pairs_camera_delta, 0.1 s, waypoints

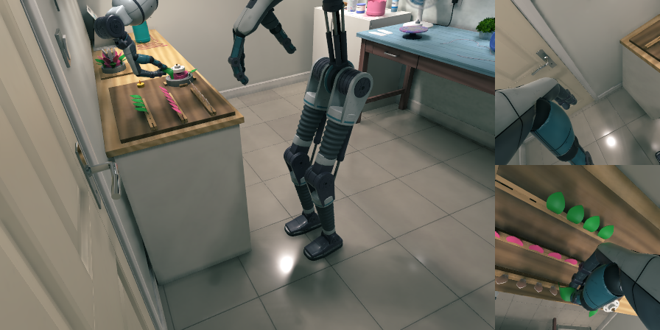R -361 -405 1412, 86 5 51, -40 68 62, 0, tips 21 49 154, 34 68 155, 9 67 155. L 45 -255 820, 34 70 63, 85 -52 12, 119, tips 22 14 152, 30 -130 154, 6 -130 154. Base. Camera 1398, -7 -83 -56

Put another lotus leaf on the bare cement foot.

R: position x=+10 y=-34 z=+49 rotation rx=+0.2 ry=+12.9 rz=+11.4 grip=+1 thumb thumb_x=+1 thumb_y=+7 thumb_z=-2 index index_x=-1 index_y=-4 index_z=-1 middle middle_x=+0 middle_y=-3 middle_z=-2 | L: position x=+0 y=+0 z=+0 rotation rx=-0.1 ry=-0.4 rz=+0.6 | base forward=+0 left=+0 turn_left=+0.0
